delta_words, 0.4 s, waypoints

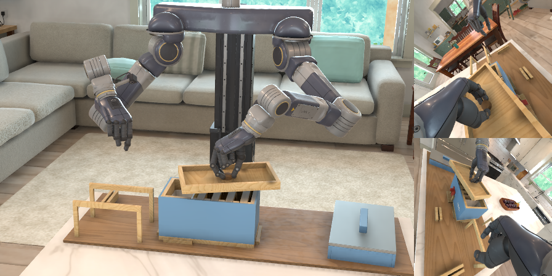R -240 575 1690, 1 100 -1, 58 -1 -81, 17, tips 15 25 125, 15 69 126, 6 44 74, -10 41 66, -22 39 60. L 67 606 1543, 0 100 0, 100 0 4, 15, tips 15 -32 124, 24 -63 125, 7 -62 125, -10 -43 56, -22 -42 51. Base. Camera 792, 0 31 95, 100 -1 0

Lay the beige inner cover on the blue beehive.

R right 0 open 1t500500500i500500500m500500500r500500500l500500500 L left 43 down 3 cw 15 close 15t502479492i498511496m499510495r500500500l501501501 B500500500
